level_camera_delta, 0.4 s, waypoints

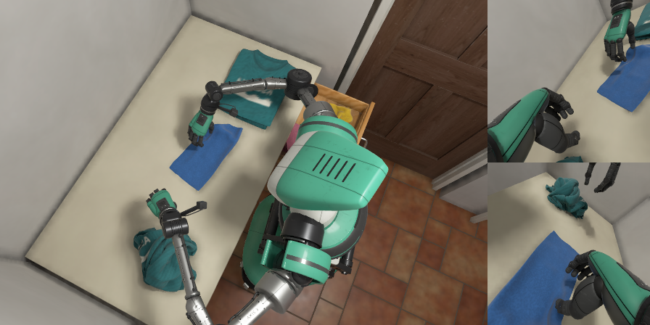R -132 1303 601, 2 100 1, -57 2 -82, 52, tips 15 13 124, 21 80 125, 4 80 125, -12 80 122, -28 83 109. L -243 1198 303, -10 99 12, 54 16 -83, 32, tips 15 -23 124, 21 -70 126, 4 -70 125, -13 -71 121, -28 -73 109. Base. Camera 2187, 2 93 35, 100 -2 0

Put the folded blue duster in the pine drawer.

R508553481501504500501t500499500i500500500m500500500r500500500l500500500 L500500500500500500501t500499500i500499500m500500500l500500500 B500500500
